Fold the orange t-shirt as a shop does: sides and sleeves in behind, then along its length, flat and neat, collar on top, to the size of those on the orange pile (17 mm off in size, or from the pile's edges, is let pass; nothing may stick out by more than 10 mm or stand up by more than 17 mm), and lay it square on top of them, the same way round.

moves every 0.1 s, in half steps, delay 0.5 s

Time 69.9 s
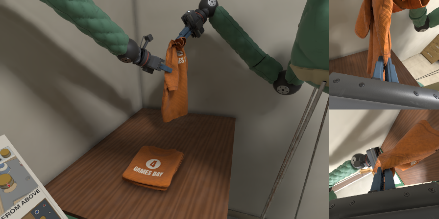C522 R517516474433563460552578535005e644564467 L507545462571548552557505418006e425445341

R498496508499522506500 L486488476490478524500
R500496510501522504500 L489486476490478524500
R501494512501522504500 L491482480490478524500
R500494510501522504500 L495478482487478523500e541424549
R501494509499522503500 L495480482487480523500e541436545
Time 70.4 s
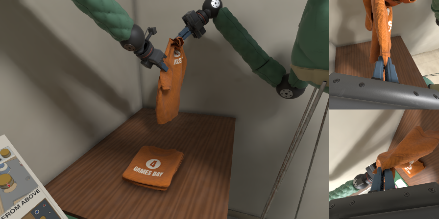C522 R516516476426561472555579525005e645567463 L502543456550562561570512430006e427428337

R501496509499522503500 L496480481487480523500e538444542
R500496510501522504500 L495480479486480522500e541448545
R498494511501522504500 L494478480484478523500e543446548
R500494510501522504500 L495480479486480522500e544450550
R501494509501522504500 L496480481487480521490e538462544
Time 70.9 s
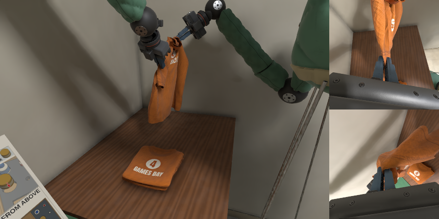C522 R514516479419557488556582512004e645571457 L499538450519576562580524446006e435408344

R499496506498520504500 L498476482487480521500e528476534
R499498506498520504500 L496478481487482521500e519490528
R498496504499518503500 L496480483489482520500e510500525
R498496504499518503500 L495480482489482520500e506508523
R501498504499516503500 L496480483491484518500e501514519
